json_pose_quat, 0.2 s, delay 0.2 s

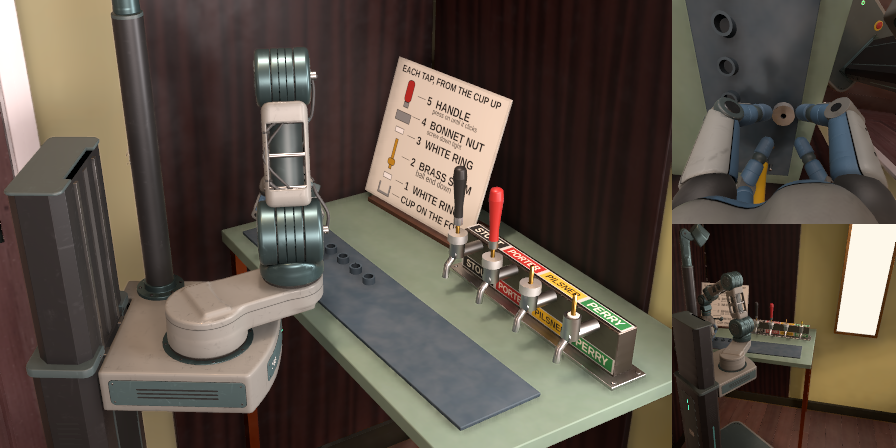R 161 390 72, 0 -1 -100, -100 8 0, 50, tips 0 -34 158, 34 0 157, 0 34 157, -34 0 157. Base. Camera 382 -1356 1011, -6 88 -46, 100 6 -2
{"arm": {"position": [0.161, 0.390, 0.072], "rotation": [0.002, 0.679, -0.734, 0.003], "gripper": 0.050, "thumb": [0.000, -0.034, 0.158], "index": [0.034, 0.000, 0.157], "middle": [0.000, 0.034, 0.157], "ring": [-0.034, 0.000, 0.157]}, "base": [0.000, 0.000, 0.000]}

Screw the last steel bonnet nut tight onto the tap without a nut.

{"arm": {"position": [0.161, 0.390, 0.065], "rotation": [0.002, 0.679, -0.734, 0.002], "index": [0.035, 0.000, 0.157]}}
